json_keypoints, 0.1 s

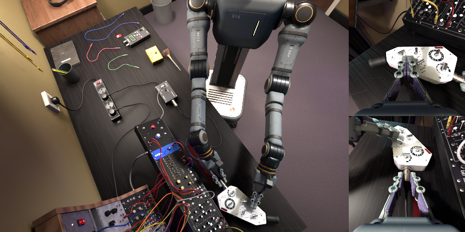R 772 39 28, 55 59 -59, 76 -65 6, 17. L 831 179 49, 87 -9 -48, -12 -99 -2, 0. Camera 871 -81 920, -37 -16 -92, -25 97 -7
{"right": {"points": [705.7, -32.2, 98.7, 757.9, 50.9, 27.2, 786.1, 26.6, 29.3]}, "left": {"points": [726.7, 190.0, 106.8, 830.3, 168.8, 49.2, 832.6, 188.6, 49.6]}}

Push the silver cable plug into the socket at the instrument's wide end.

{"right": {"points": [711.6, -21.0, 96.6, 769.9, 57.9, 26.8, 785.1, 45.0, 27.7]}, "left": {"points": [728.6, 184.1, 85.8, 828.4, 161.3, 22.5, 831.0, 181.5, 22.5]}}
